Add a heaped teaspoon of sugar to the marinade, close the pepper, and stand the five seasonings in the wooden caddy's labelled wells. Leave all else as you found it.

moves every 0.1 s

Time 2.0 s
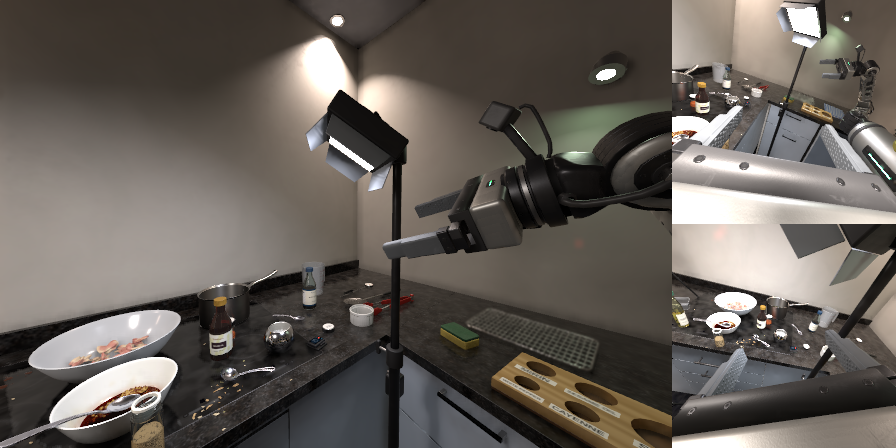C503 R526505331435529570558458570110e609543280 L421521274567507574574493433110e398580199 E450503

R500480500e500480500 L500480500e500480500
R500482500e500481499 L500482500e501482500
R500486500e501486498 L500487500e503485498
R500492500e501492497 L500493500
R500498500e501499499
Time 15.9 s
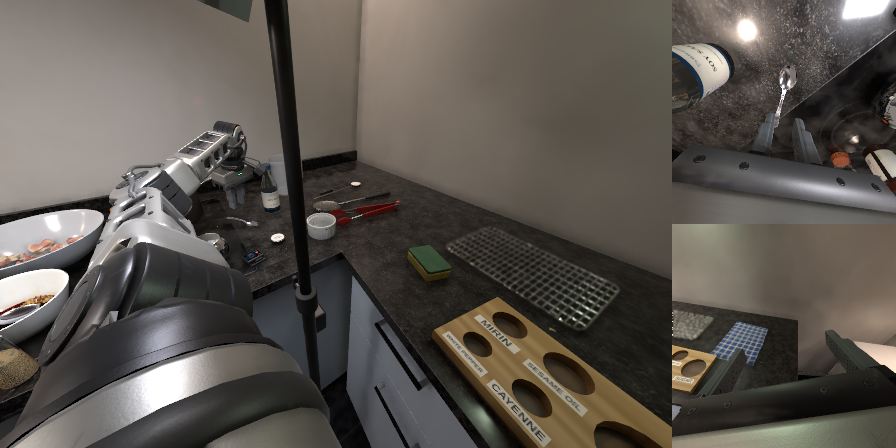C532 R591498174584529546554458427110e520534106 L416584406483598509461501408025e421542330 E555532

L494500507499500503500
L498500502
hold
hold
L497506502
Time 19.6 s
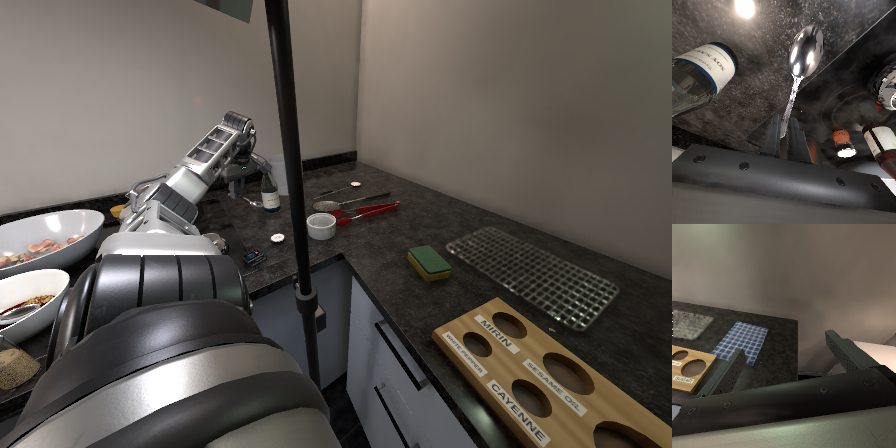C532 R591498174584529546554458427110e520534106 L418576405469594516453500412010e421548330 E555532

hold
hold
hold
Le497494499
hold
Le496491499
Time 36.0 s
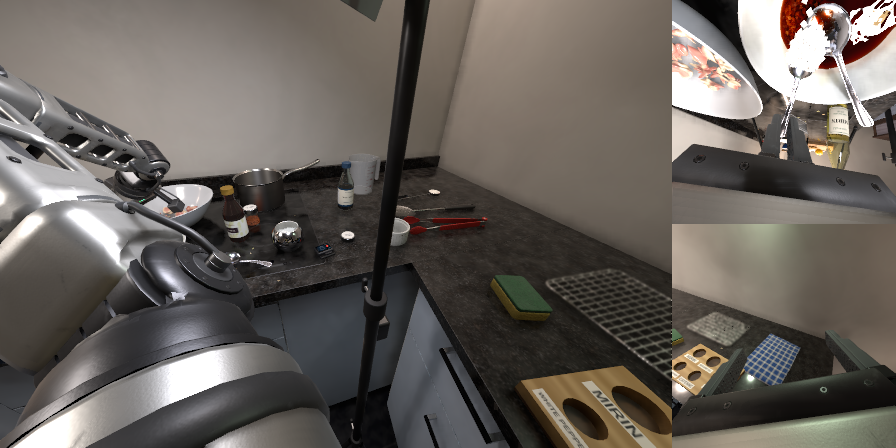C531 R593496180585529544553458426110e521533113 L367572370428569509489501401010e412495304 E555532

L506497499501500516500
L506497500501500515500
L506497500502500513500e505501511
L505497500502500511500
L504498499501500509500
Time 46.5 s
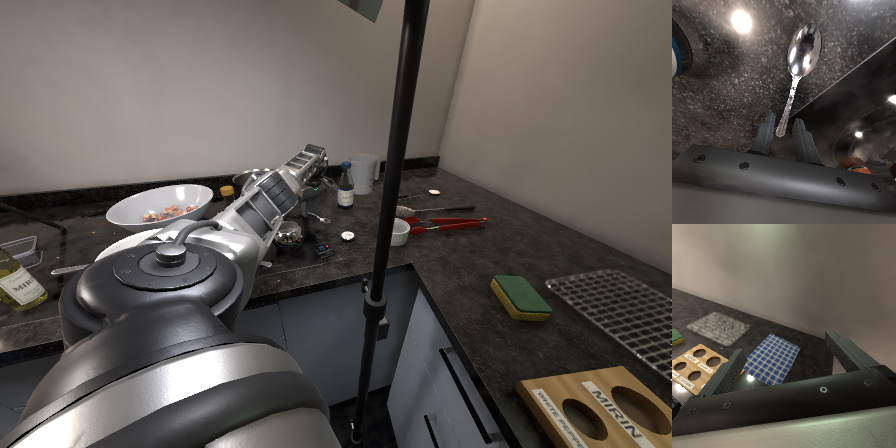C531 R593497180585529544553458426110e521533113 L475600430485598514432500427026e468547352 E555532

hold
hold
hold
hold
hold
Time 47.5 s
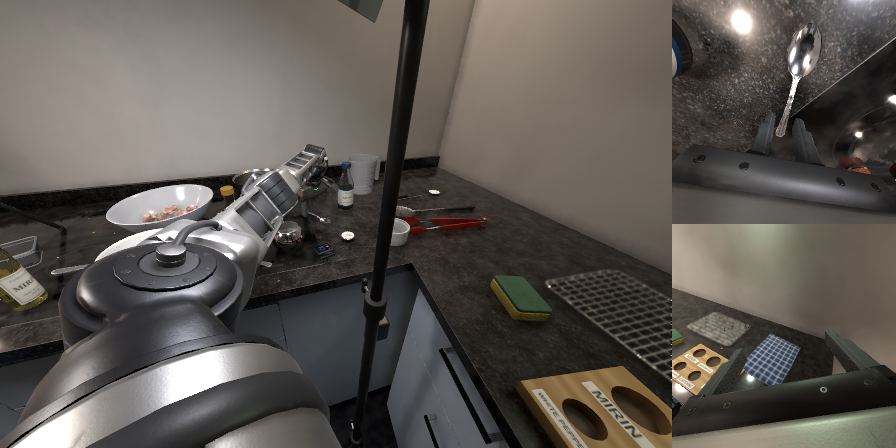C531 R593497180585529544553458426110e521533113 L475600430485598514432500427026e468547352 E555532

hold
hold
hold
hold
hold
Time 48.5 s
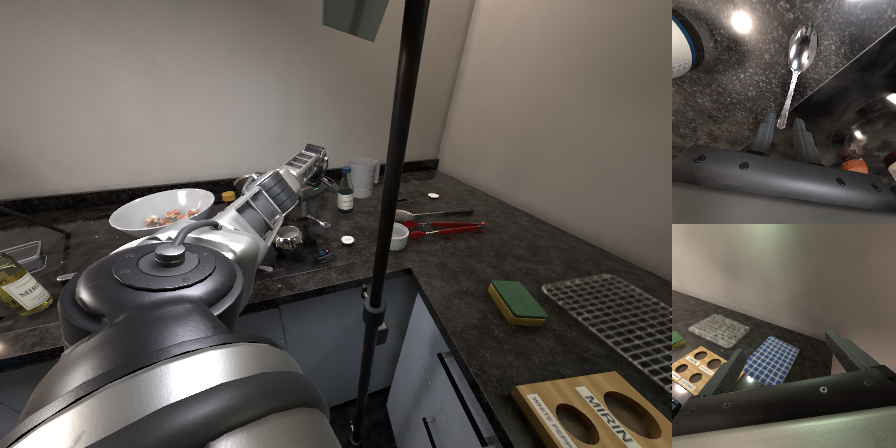C532 R596497178584529546554458427110e525535110 L475601427484598514433500426026e469549348 E555532

R500473500e501473500 L500473500e500475500
R500473500e501473500 L500473500e499475500
R500476500e500476500 L500476500e500476500
R500482500e498482500 L500483500e501479500
R500491500 L500492500e501487500
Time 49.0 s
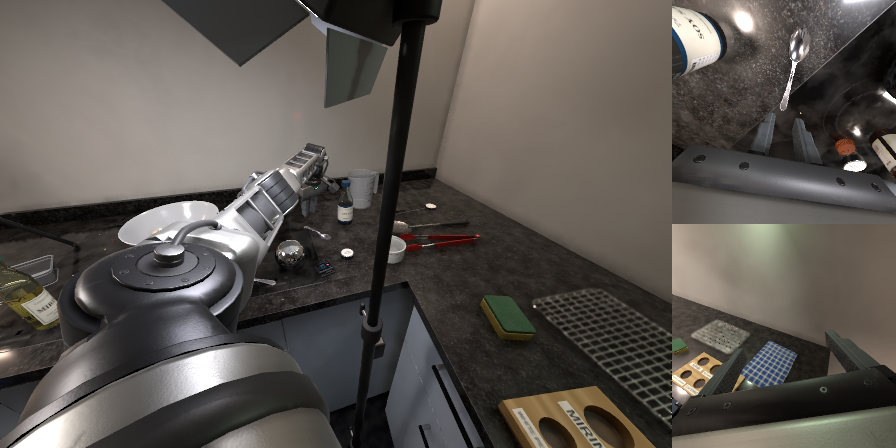C532 R596494178584529545554458426110e525532110 L476598427484598514433500426026e470546348 E555532

L500498500
hold
hold
hold
hold
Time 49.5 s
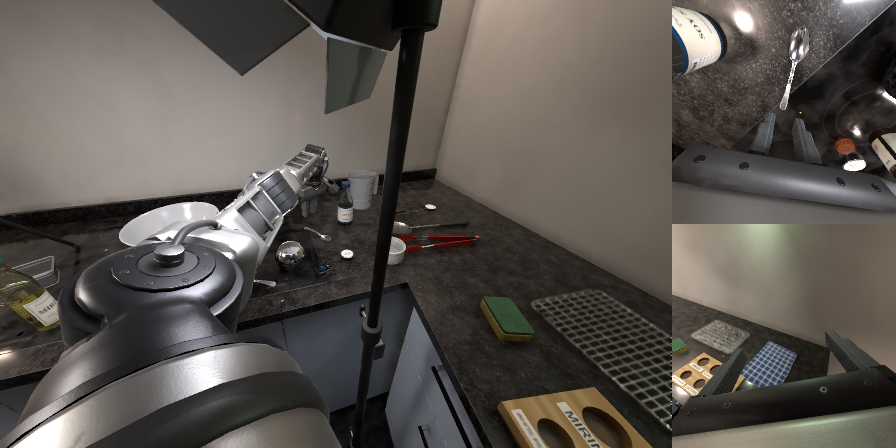C532 R596496178584529545554458426110e525532110 L476599427484598514433500426026e470546348 E555532

R500500500
hold
hold
L505500494499501499506
L511501488498502498519
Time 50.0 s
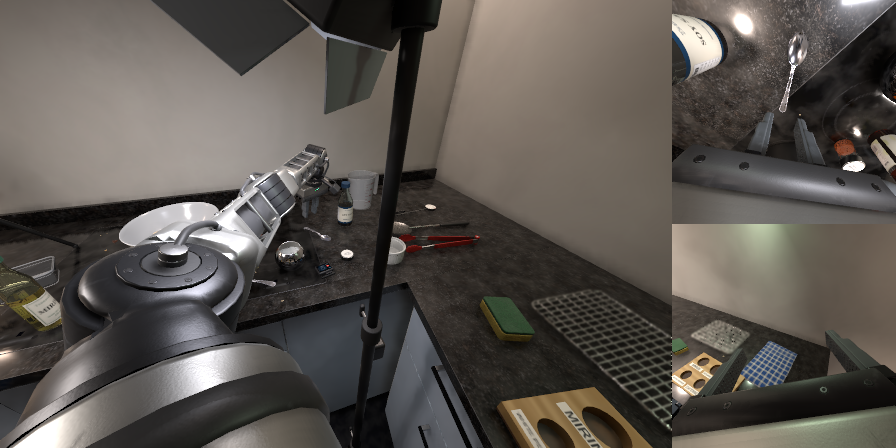C532 R596496178584529545554458427110e525532110 L478599425485598514432500427044e468547348 E555532

L518502479497502497500
L526502470497503496513
L532502463496504496500
L535503459495504496508
L537504458494505495500e489510495
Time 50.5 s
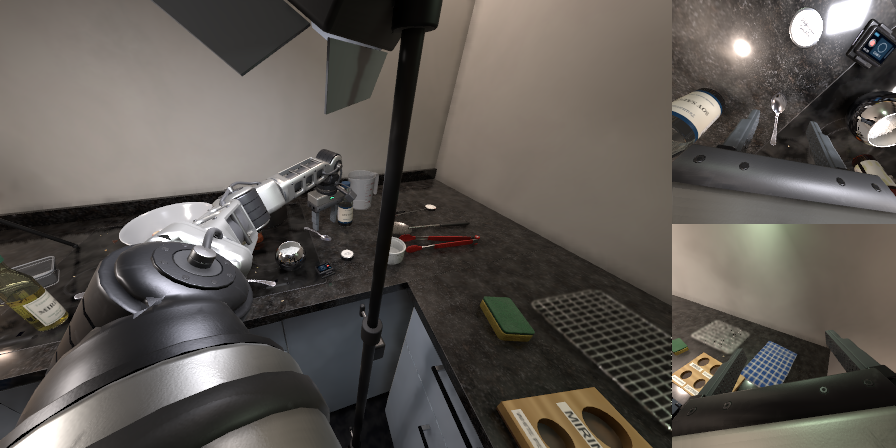C532 R596496178584529545554458427110e525532110 L493600408492599508427500432066e456552345 E555532

L536504459494505495500
L534503462495504495500
L530502467495503496500
L522502475496502497500
L514502484497502498500
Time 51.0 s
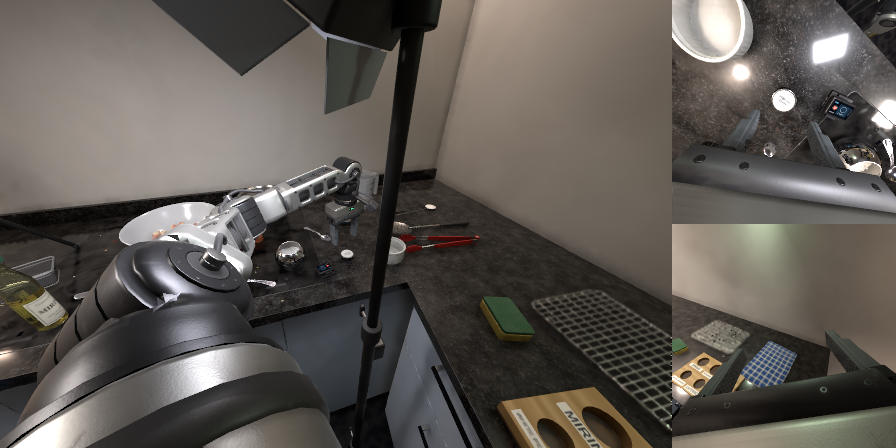C532 R596496178584529545554458427110e525532110 L508602390499600500423500436066e454556344 E555532

L507501493
hold
hold
L500500500
hold
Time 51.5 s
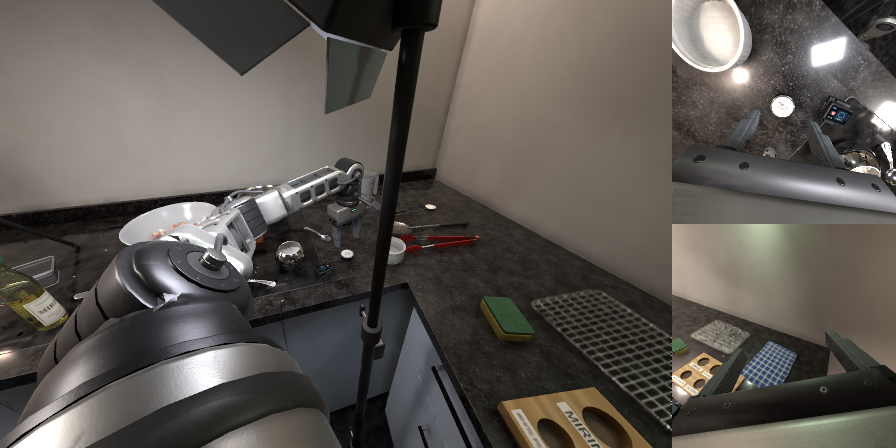C532 R596496178584529545554458427110e525532110 L509602389500600499422500437066e454556344 E555532

hold
hold
hold
hold
hold
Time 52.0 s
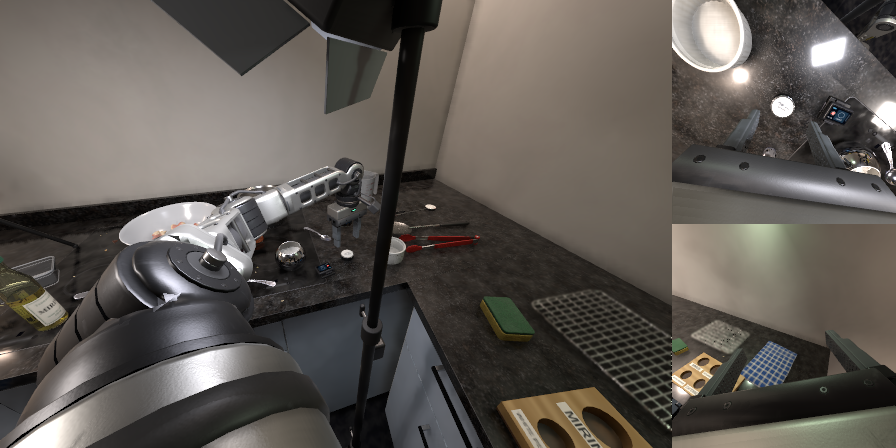C532 R596496178584529545554458427110e525532110 L509602389500600499422500437066e454556344 E555532

hold
hold
hold
hold
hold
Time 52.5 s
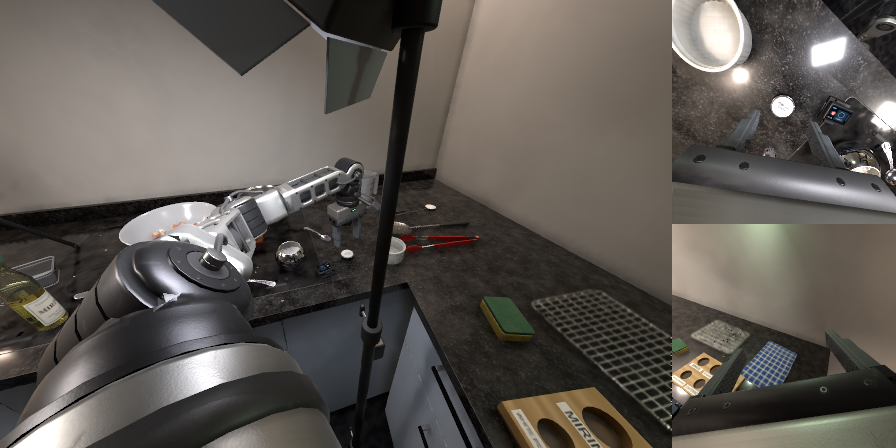C532 R596496178584529545554458427110e525532110 L509602389500600499422500437066e454556344 E555532

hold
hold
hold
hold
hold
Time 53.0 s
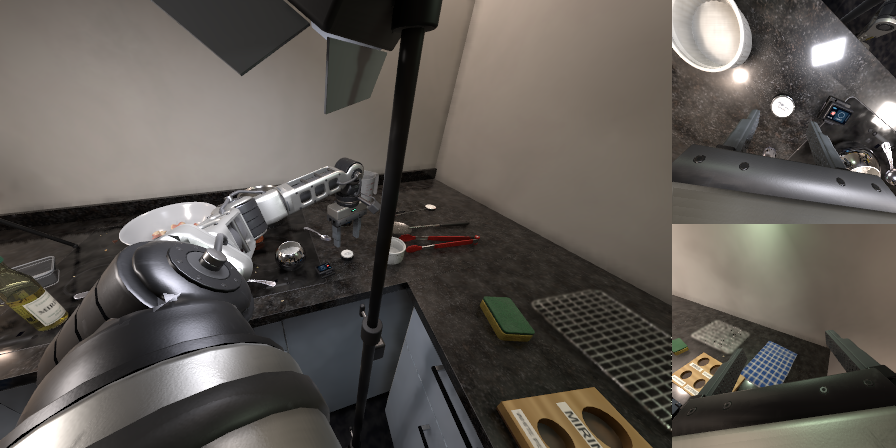C532 R596496178584529545554458427110e525532110 L509602389500600499422500437066e454556344 E555532

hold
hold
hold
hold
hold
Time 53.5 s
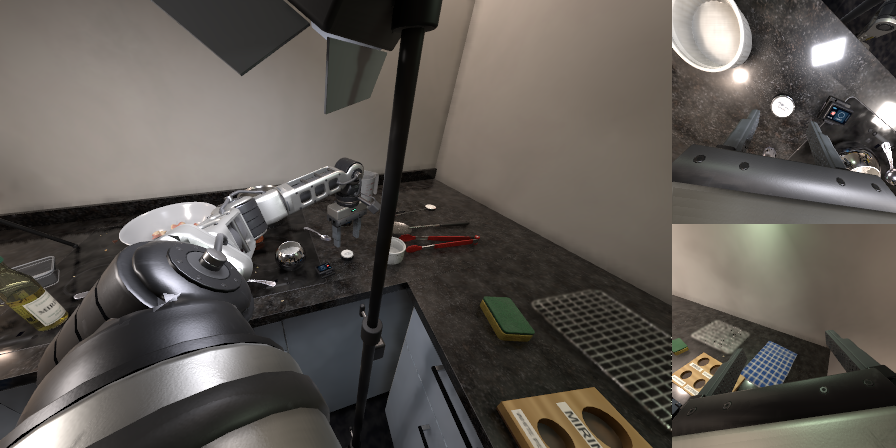C532 R596496178584529545554458427110e525532110 L509602389500600499422500437066e454556344 E555532

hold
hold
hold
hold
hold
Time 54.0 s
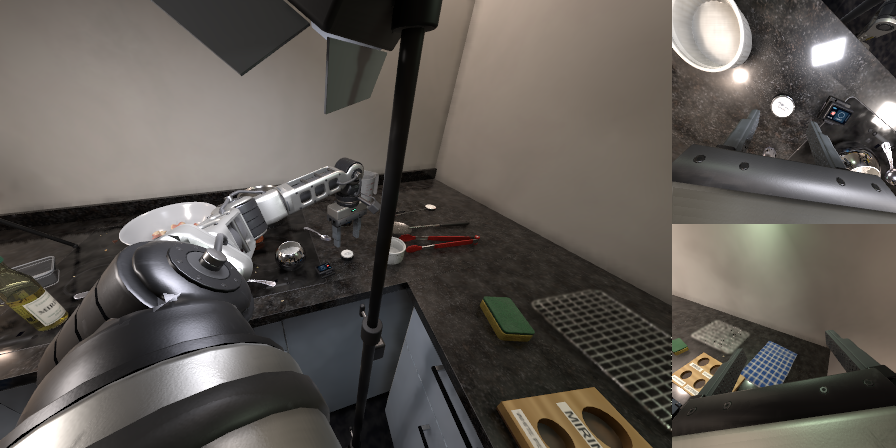C532 R596496178584529545554458427110e525532110 L509602389500600499422500437066e454556344 E555532

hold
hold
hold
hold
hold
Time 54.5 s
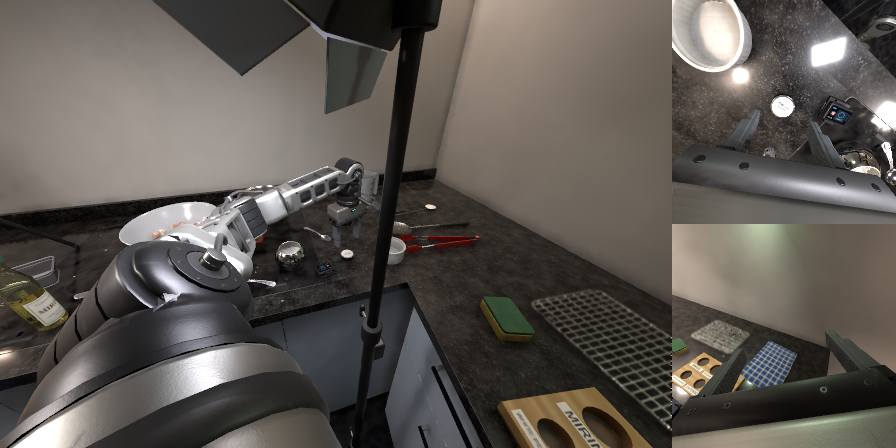C532 R596496178584529545554458427110e525532110 L509602389500600499422500437066e454556344 E555532

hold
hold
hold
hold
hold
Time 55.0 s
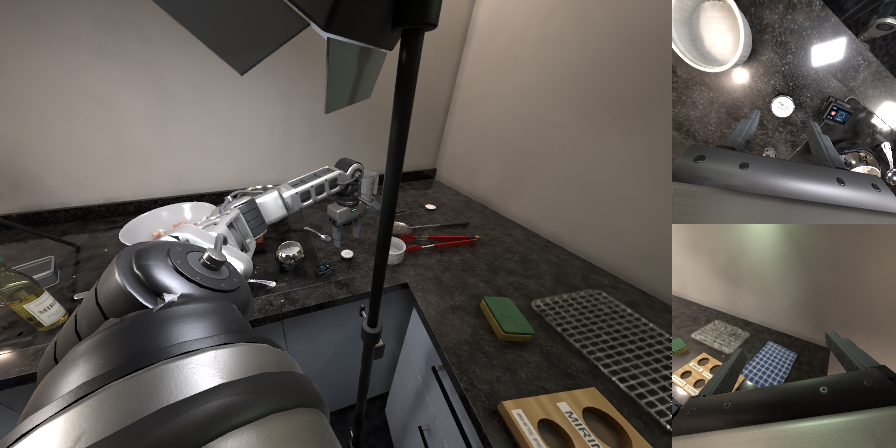C532 R596496178584529545554458427110e525532110 L509602389500600499422500437066e454556344 E555532

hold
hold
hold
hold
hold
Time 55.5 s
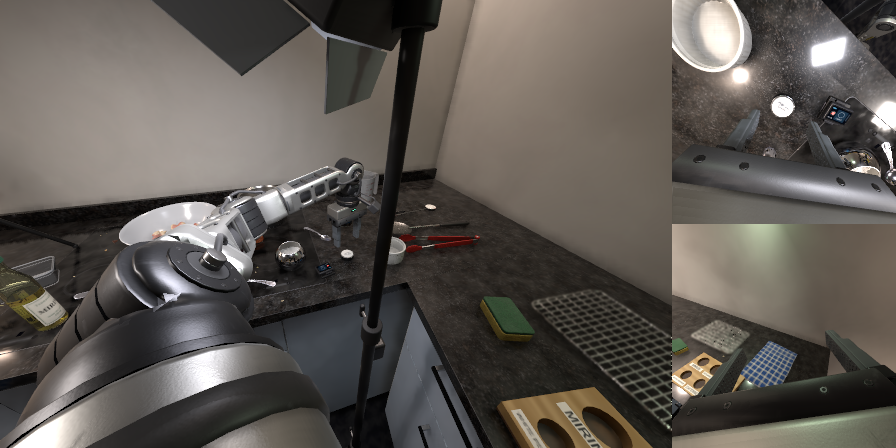C532 R596496178584529545554458427110e525532110 L509602389500600499422500437066e454556344 E555532

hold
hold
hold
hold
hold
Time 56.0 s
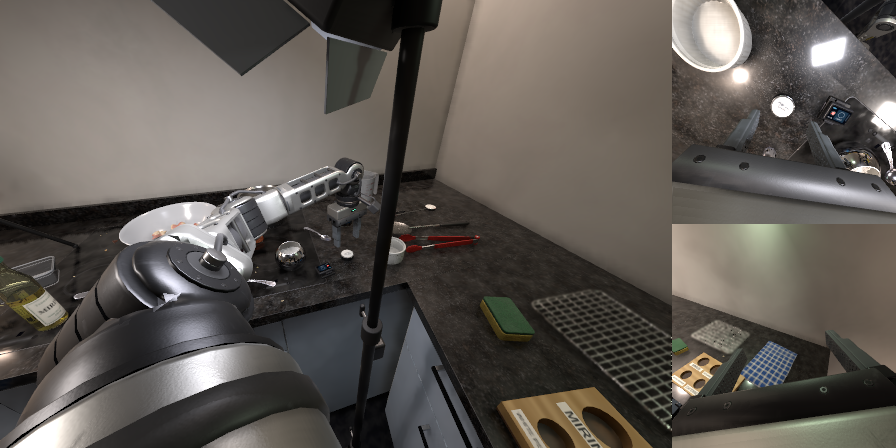C532 R596496178584529545554458427110e525532110 L509602389500600499422500437066e454556344 E555532

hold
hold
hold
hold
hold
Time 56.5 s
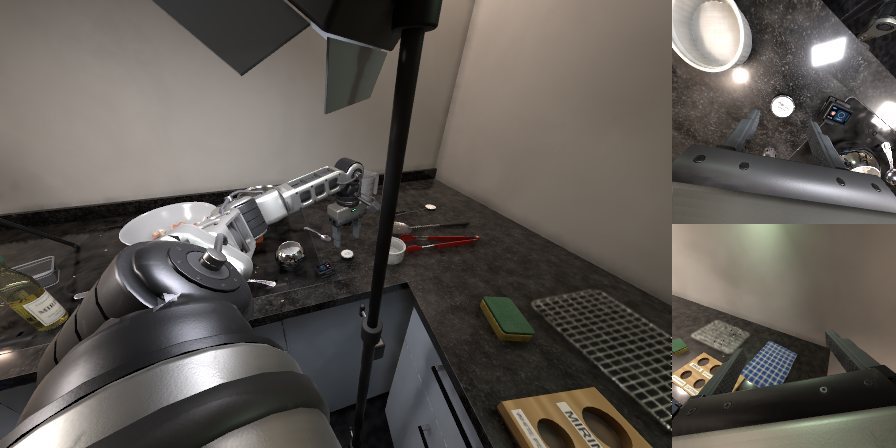C532 R596496178584529545554458427110e525532110 L509602389500600499422500437066e454556344 E555532

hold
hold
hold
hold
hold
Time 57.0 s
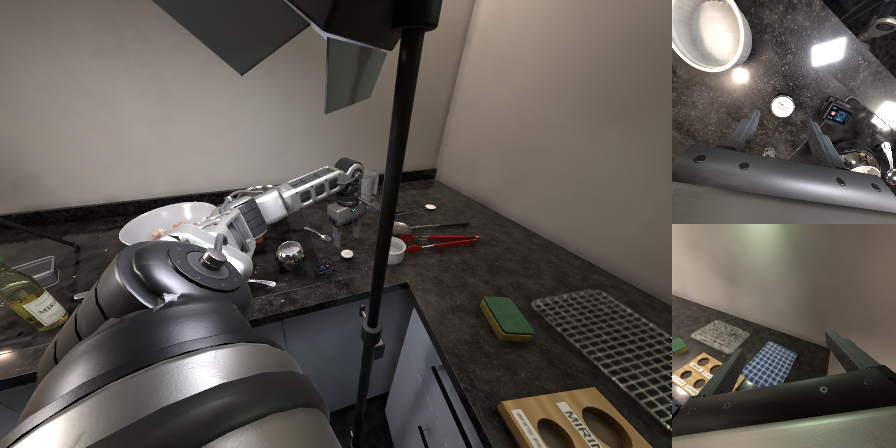C532 R596496178584529545554458427110e525532110 L509602389500600499422500437066e454556344 E555532

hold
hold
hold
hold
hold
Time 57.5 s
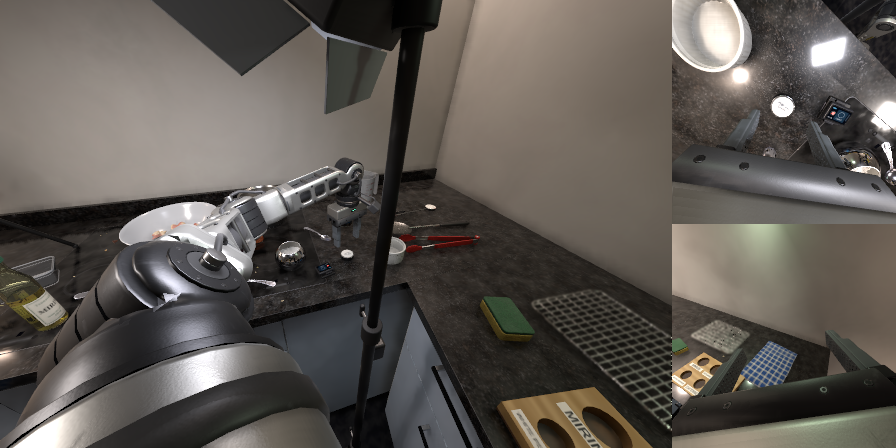C532 R596496178584529545554458427110e525532110 L509602389500600499422500437066e454556344 E555532

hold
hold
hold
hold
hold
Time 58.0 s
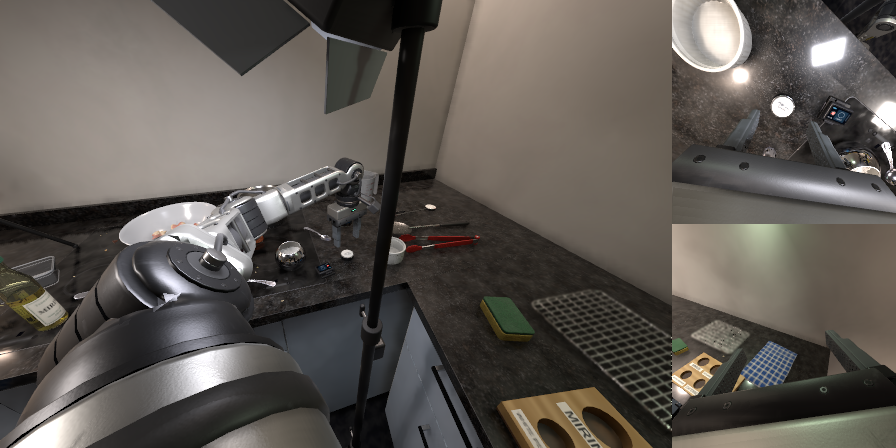C532 R596496178584529545554458427110e525532110 L509602389500600499422500437066e454556344 E555532

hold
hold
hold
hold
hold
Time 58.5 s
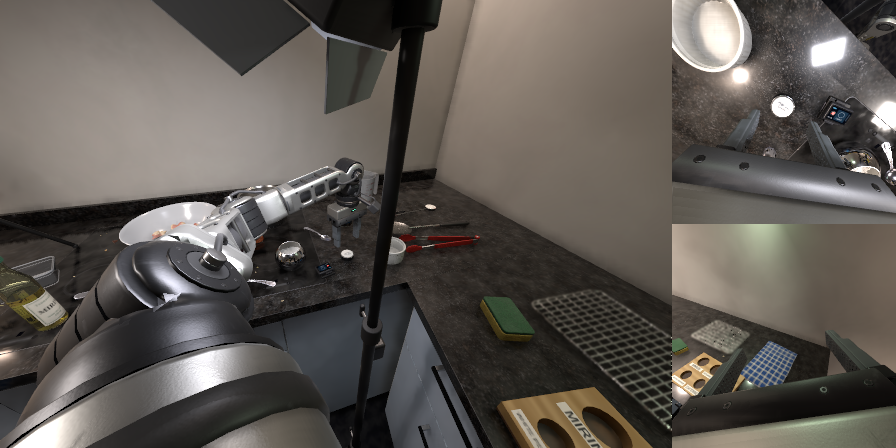C532 R596496178584529545554458427110e525532110 L509602389500600499422500437066e454556344 E555532

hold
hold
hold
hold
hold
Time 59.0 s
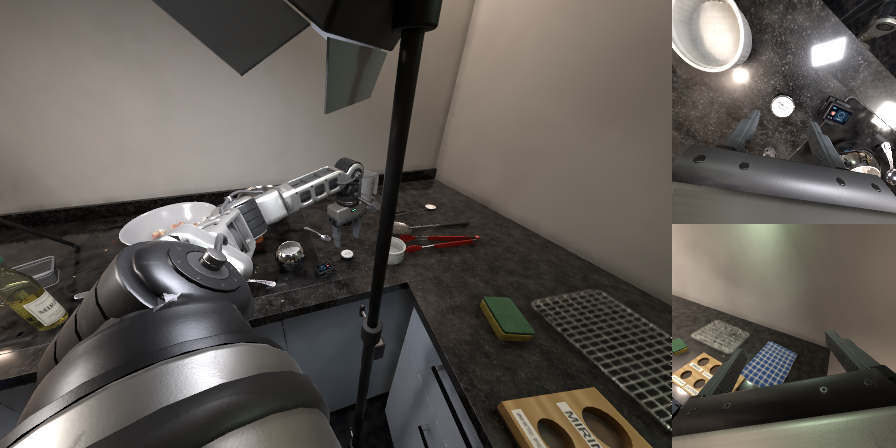C532 R596496178584529545554458427110e525532110 L509602389500600499422500437066e454556344 E555532

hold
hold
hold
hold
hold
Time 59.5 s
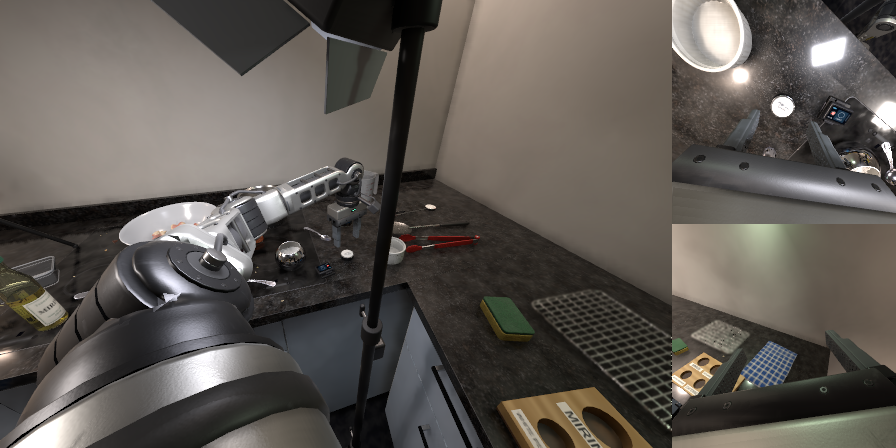C532 R596496178584529545554458427110e525532110 L509602389500600499422500437066e454556344 E555532

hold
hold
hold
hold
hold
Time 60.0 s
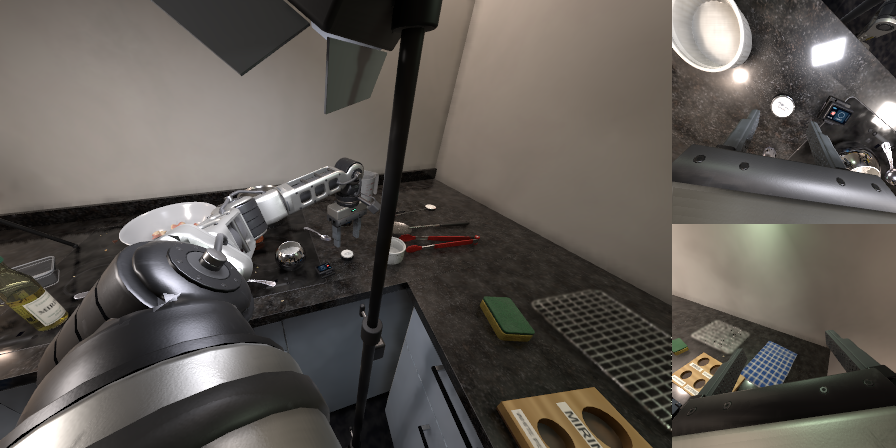C532 R596496178584529545554458427110e525532110 L509602389500600499422500437066e454556344 E555532

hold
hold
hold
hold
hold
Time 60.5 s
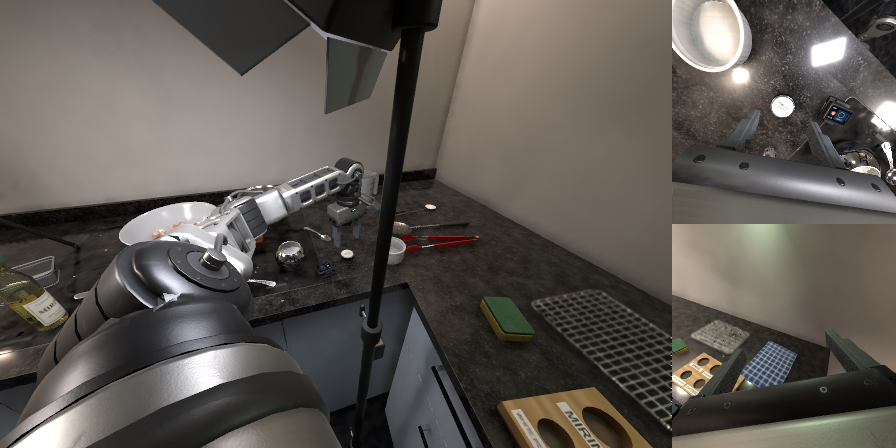C532 R596496178584529545554458427110e525532110 L509602389500600499422500437066e454556344 E555532

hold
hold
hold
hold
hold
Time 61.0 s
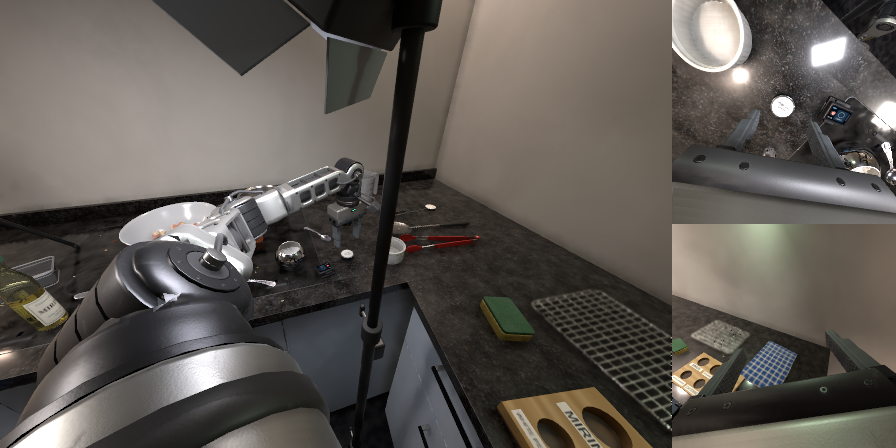C532 R596496178584529545554458427110e525532110 L509602389500600499422500437066e454556344 E555532

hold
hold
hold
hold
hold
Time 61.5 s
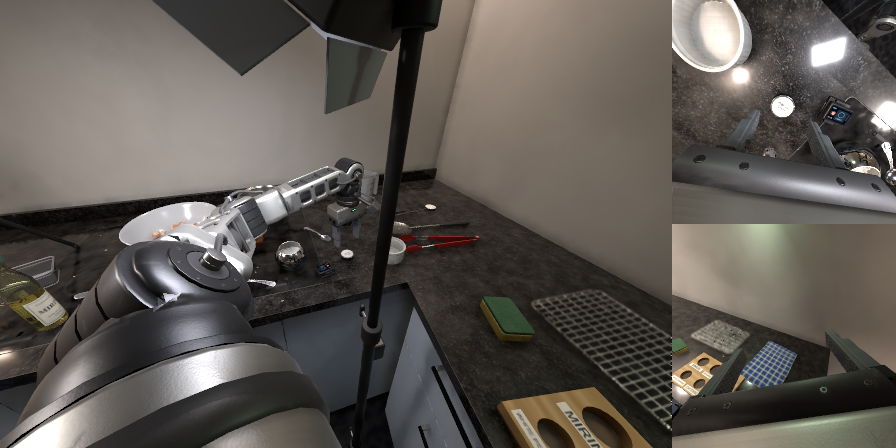C532 R596496178584529545554458427110e525532110 L509602389500600499422500437066e454556344 E555532

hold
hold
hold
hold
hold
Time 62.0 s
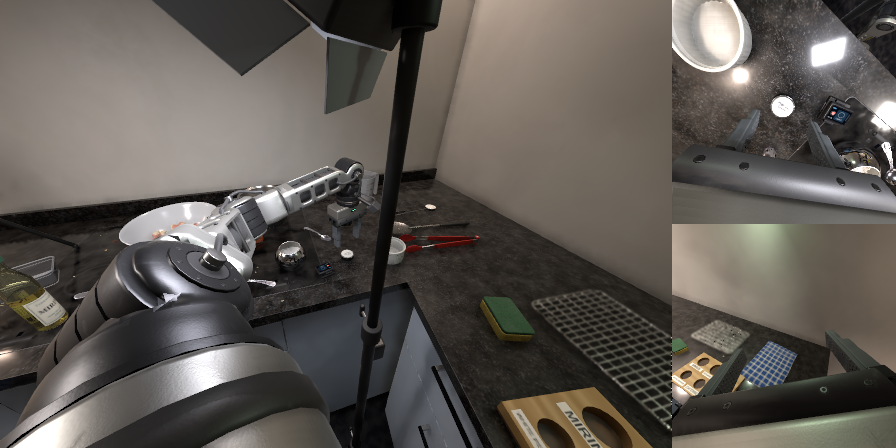C532 R596496178584529545554458427110e525532110 L509602389500600499422500437066e454556344 E555532

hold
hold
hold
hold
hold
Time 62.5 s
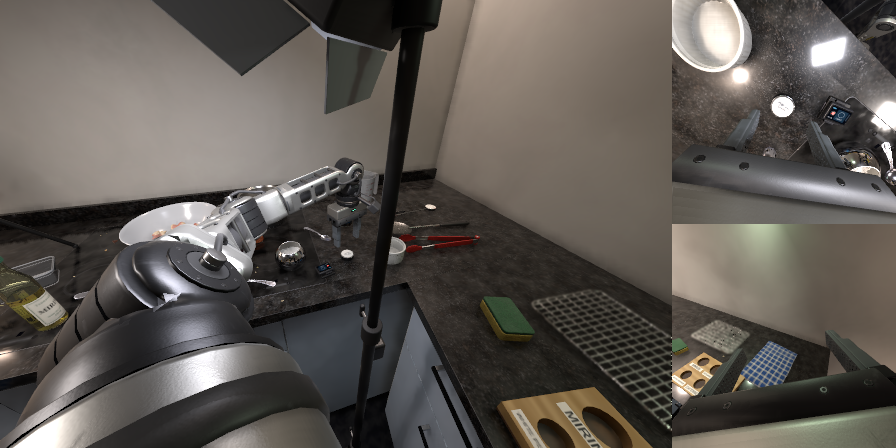C532 R596496178584529545554458427110e525532110 L509602389500600499422500437066e454556344 E555532

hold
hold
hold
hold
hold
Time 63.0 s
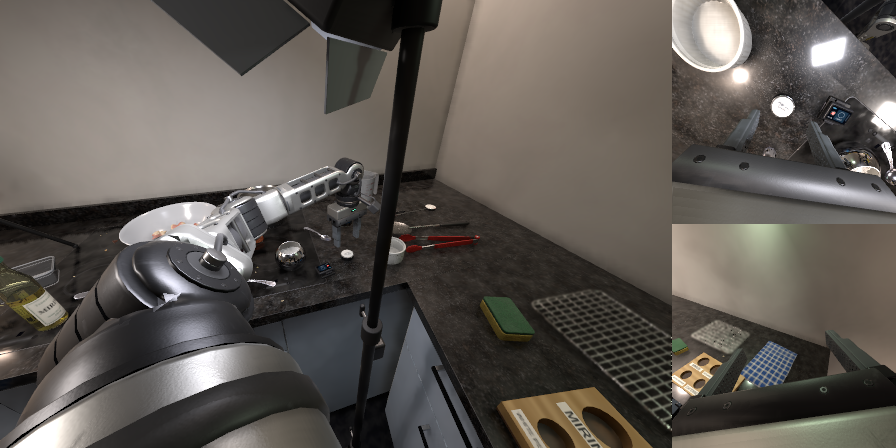C532 R596496178584529545554458427110e525532110 L509602389500600499422500437066e454556344 E555532

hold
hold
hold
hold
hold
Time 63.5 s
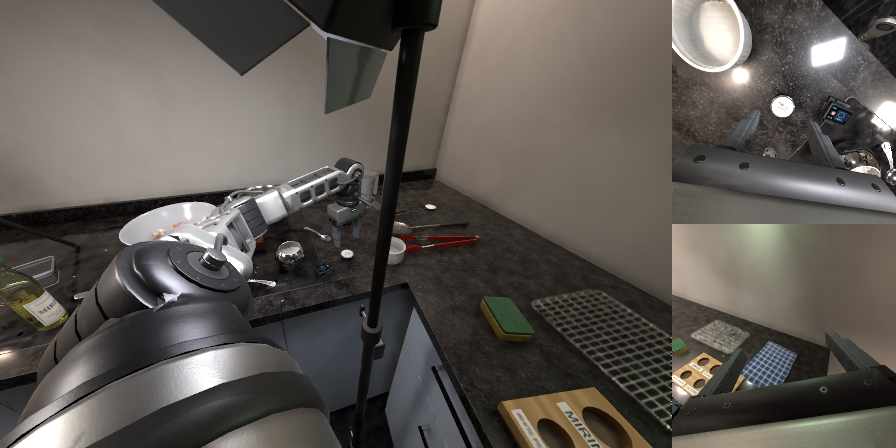C532 R596496178584529545554458427110e525532110 L509602389500600499422500437066e454556344 E555532

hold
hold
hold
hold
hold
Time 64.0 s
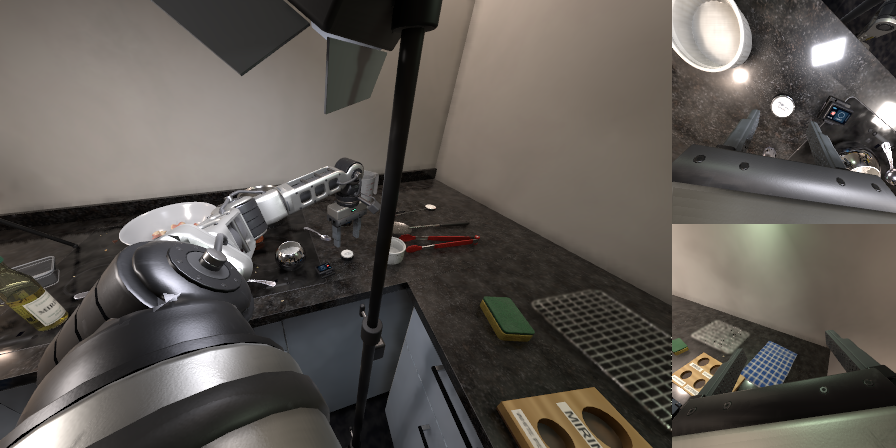C532 R596496178584529545554458427110e525532110 L509602389500600499422500437066e454556344 E555532

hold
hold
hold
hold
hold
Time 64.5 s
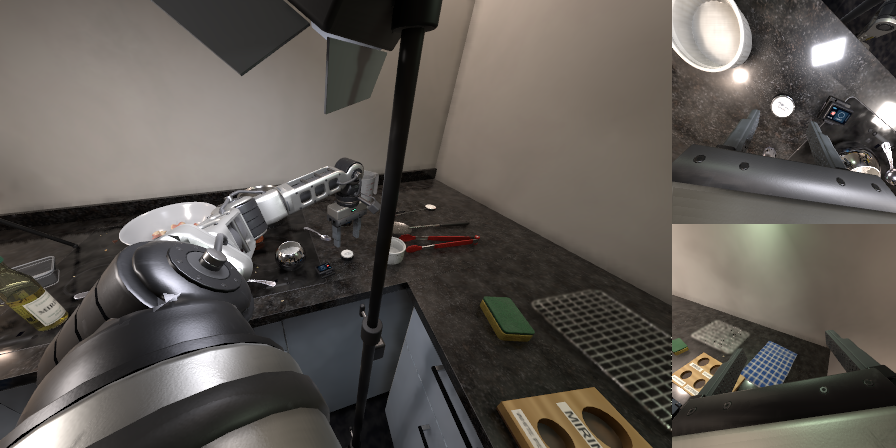C532 R596496178584529545554458427110e525532110 L509602389500600499422500437066e454556344 E555532

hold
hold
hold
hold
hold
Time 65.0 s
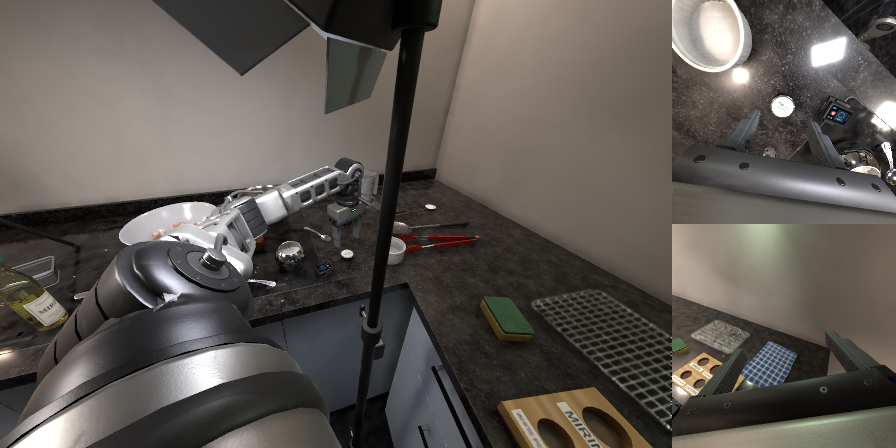C532 R596496178584529545554458427110e525532110 L509602389500600499422500437066e454556344 E555532

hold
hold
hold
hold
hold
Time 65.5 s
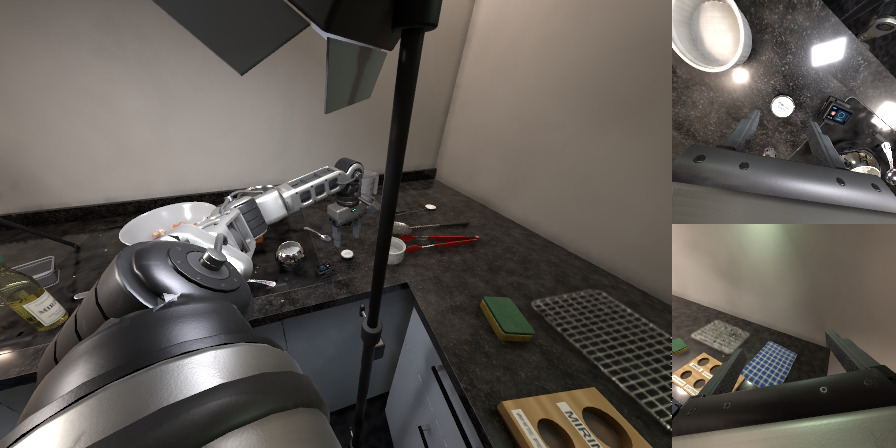C532 R596496178584529545554458427110e525532110 L509602389500600499422500437066e454556344 E555532

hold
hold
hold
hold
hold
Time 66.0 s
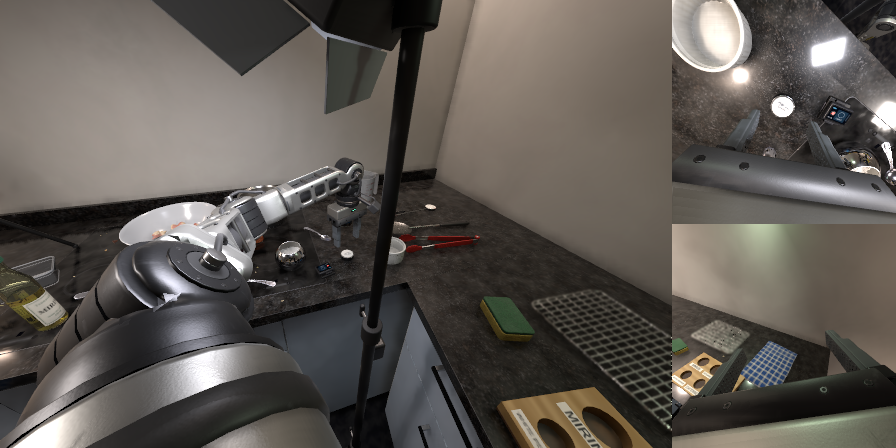C532 R596496178584529545554458427110e525532110 L509602389500600499422500437066e454556344 E555532

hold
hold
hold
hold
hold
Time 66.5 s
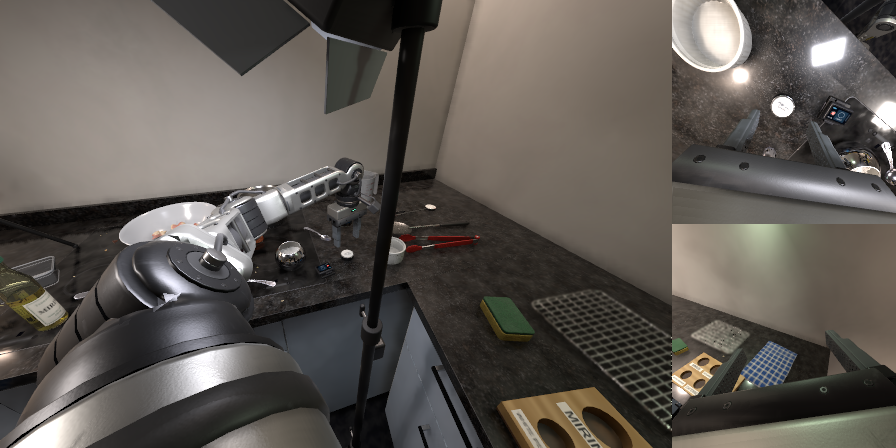C532 R596496178584529545554458427110e525532110 L509602389500600499422500437066e454556344 E555532

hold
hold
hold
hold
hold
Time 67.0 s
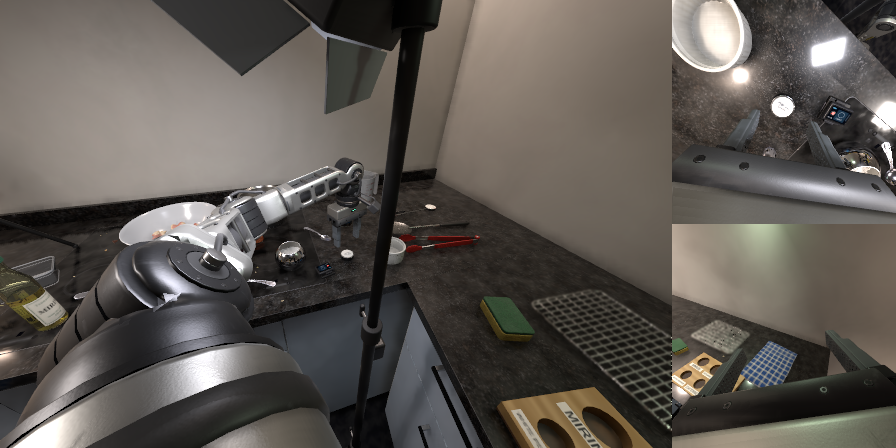C532 R596496178584529545554458427110e525532110 L509602389500600499422500437066e454556344 E555532

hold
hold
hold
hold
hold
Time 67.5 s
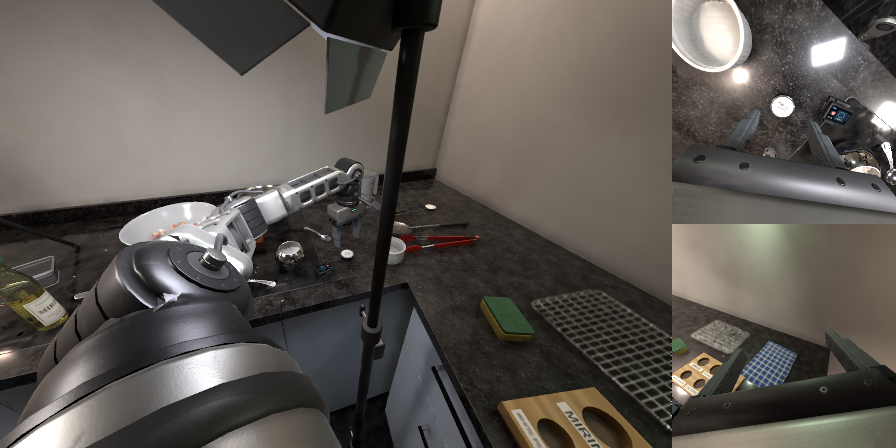C532 R596496178584529545554458427110e525532110 L509602389500600499422500437066e454556344 E555532

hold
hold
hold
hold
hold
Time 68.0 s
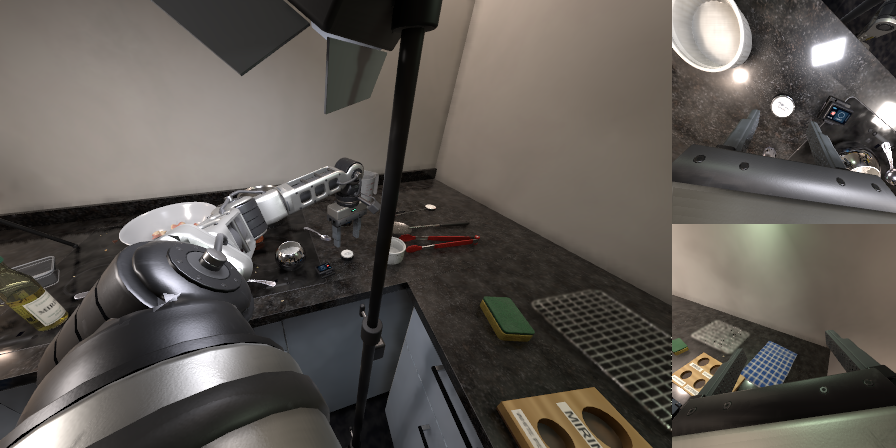C532 R596496178584529545554458427110e525532110 L509602389500600499422500437066e454556344 E555532

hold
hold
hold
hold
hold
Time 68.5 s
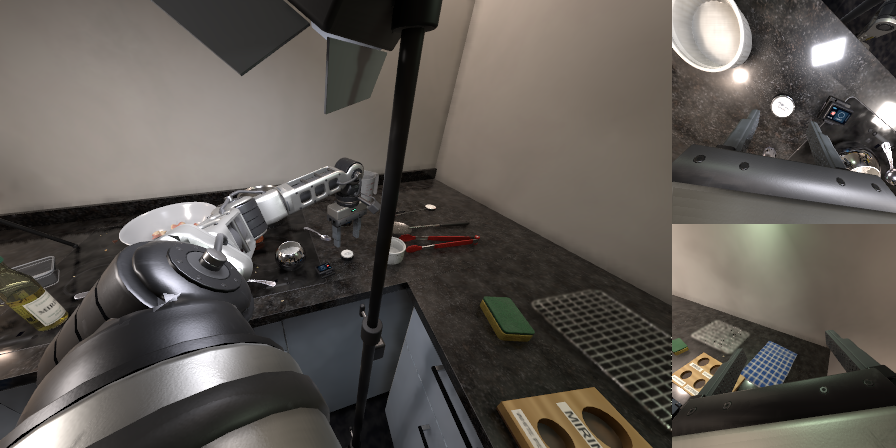C532 R596496178584529545554458427110e525532110 L509602389500600499422500437066e454556344 E555532

R501502505500498502500 L500506500
R502504510501496504494 L500513500
R504507517502494507500 L501520500
R505510524502492510494 L501524501501500500500
R506512529501489512500 L501523501
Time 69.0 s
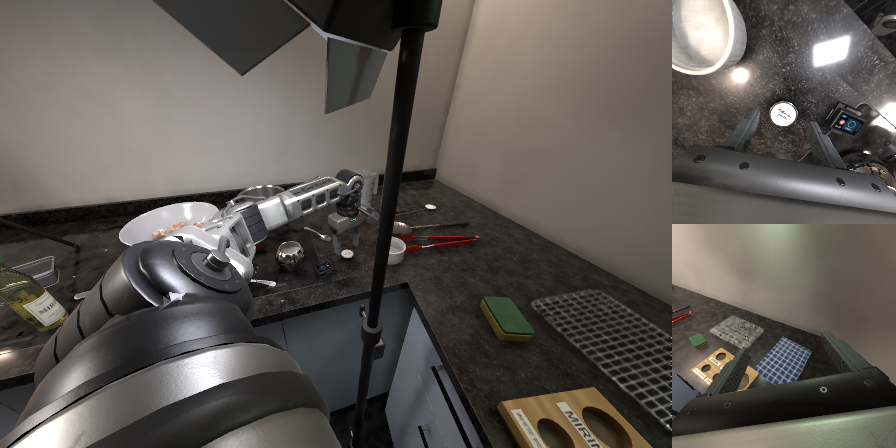C532 R598499186575538554566467432099e530528110 L510611390500600500422500437066e454559343 E555532

R507513531501488513495 L501519500
R507513531501488514500 L501514500
R506514531501488514495 L500512500500500500495
R505516533500487512500
R504519534499486511496 L500502500500500500495
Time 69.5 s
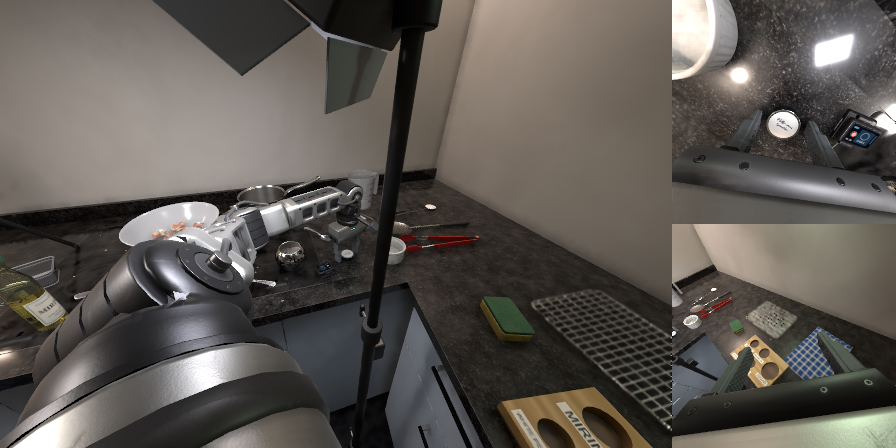C532 R601507204549553569585486450085e548521112 L510617390500600500423500437056e455561342 E555532

R504522536499485509500
R503525537499484508495 L500500500500500500495
R502529538499483505500
R501532538499483502497 L500500500500500500495
R499534538500483501500
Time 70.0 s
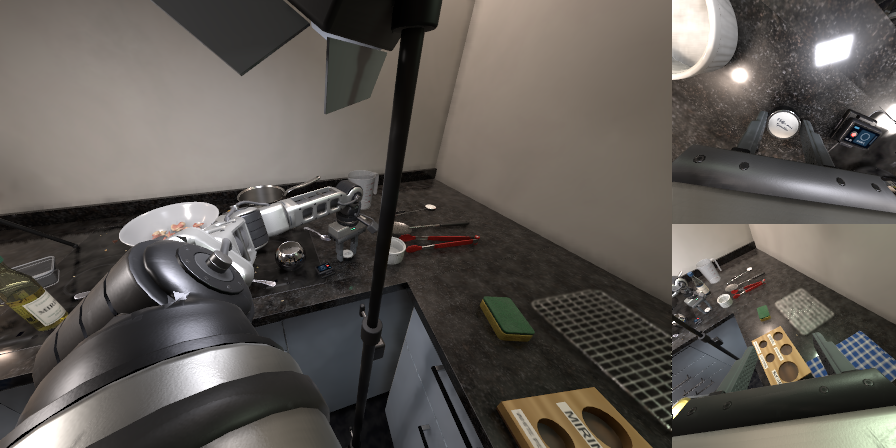C532 R602523224520559579598495479077e571524119 L510617390500600500423500437046e455561343 E555532

R498535538501482500496 L500500500500500500495
R498536538501482499500
R499536538501482499496 L500499500500500500495
R499536537501482499500 L500493501
R499536537501483499497 L501485501500500500495
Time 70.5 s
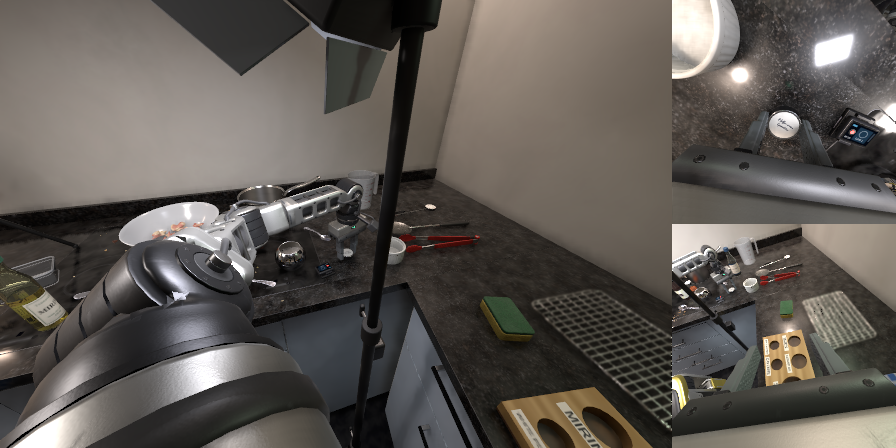C532 R601542244493557582599494513066e591543135 L510615390500600500423500437043e455561343 E555532

R497535537501485500500 L501476499
R494535537502487500500 L503470497
R490534538502490501500 L509468494500501500500
R487532538502494501500 L517470489
R484530539503498502500 L527474483499503500500e518503502
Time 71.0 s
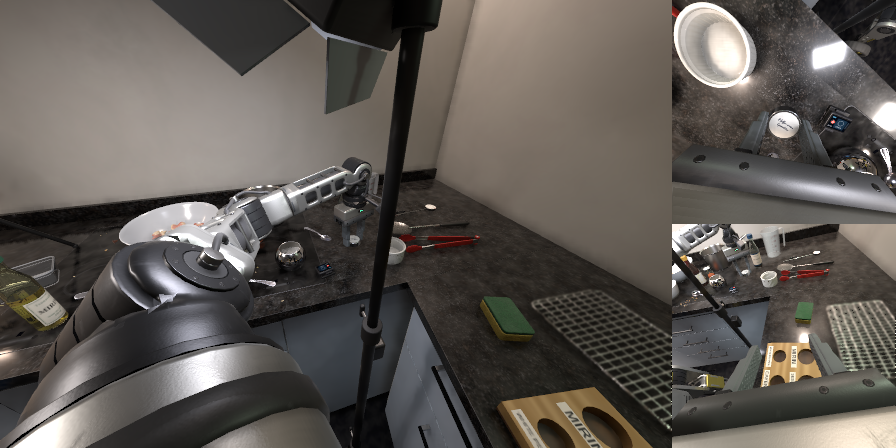C532 R596560265477554581595494531066e599560154 L515600386500600501422500438043e457557344 E555532

R482528539503502502497 L535477478499504500500e526504503
R480527539503504503497 L540478475500504500500e527496505
R478526538503505503500 L541478475500504500500e526487506
R478526538504506503500 L540479475500505500500e526482506
R478525538504506503500 L540480475500505500500e528480505
